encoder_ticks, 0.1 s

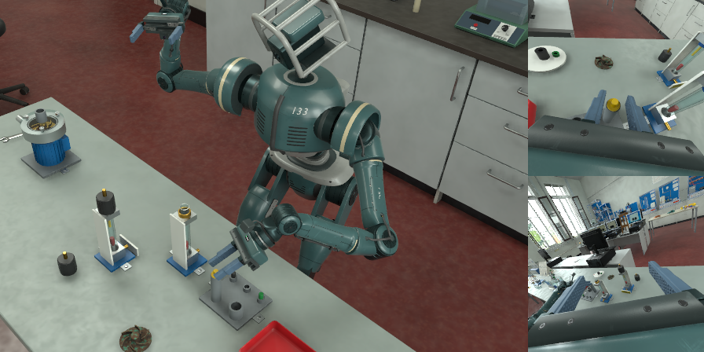R joints -12 69 97 129 -67 82 21, 252 -373 449, 92 37 -8, 36 -93 -11, 110. L joints 44 37 -34 106 -130 62 9, 592 138 120, 70 -47 -54, -56 -83 0, 36. Torso joints 292. Base. Camera 1324 735 1151, -66 -43 -62, -58 82 5
1908,2832,3152,3517,1287,2982,2287,110,2553,2468,1660,3256,567,2757,2154,36,292,0,0,2048

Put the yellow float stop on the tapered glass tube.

1908,2832,3152,3517,1287,2982,2287,110,2553,2468,1660,3256,567,2757,2154,7,292,0,0,2048
